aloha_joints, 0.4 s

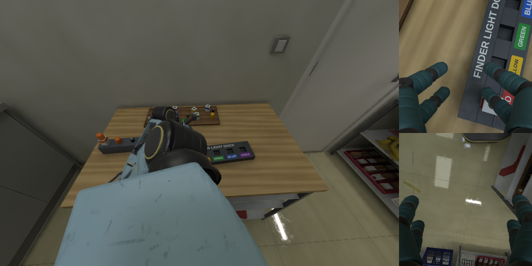R joints 128 50 -117 116 -67 83 149, 411 -182 273, 0 0 -100, 0 100 0, 112, tips 19 -66 131, 19 66 131, -19 66 131, -19 -66 131. L joints -44 -3 76 134 65 -88 49, 159 508 103, 49 8 -87, 13 -99 -2, 43, tips 19 30 131, 19 -30 131, -19 -29 131, -19 30 131. Torso joints 719. Base. Head 74 47. Camera 73 77 618, 18 65 -73, 96 -27 0
[-0.762, -0.050, 1.333, 2.343, 1.131, -1.542, 0.856, 0.39, 0.019, 0.030, 0.131, 0.019, -0.030, 0.131, -0.019, -0.029, 0.131, -0.019, 0.030, 0.131, 2.241, 0.867, -2.044, 2.024, -1.167, 1.453, 2.601, 1.00, 0.019, -0.066, 0.131, 0.019, 0.066, 0.131, -0.019, 0.066, 0.131, -0.019, -0.066, 0.131, 0.719, 0.000, 0.000, 0.000, 1.295, 0.825]

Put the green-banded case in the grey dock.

[-0.631, 0.097, 1.310, 2.238, 0.903, -1.483, 1.180, 0.39, 0.019, 0.030, 0.131, 0.019, -0.030, 0.131, -0.019, -0.029, 0.130, -0.019, 0.030, 0.131, 2.241, 0.867, -2.044, 2.023, -1.166, 1.453, 2.602, 1.00, 0.019, -0.066, 0.131, 0.019, 0.066, 0.131, -0.019, 0.066, 0.131, -0.019, -0.066, 0.131, 0.719, 0.000, 0.000, 0.000, 1.292, 0.824]
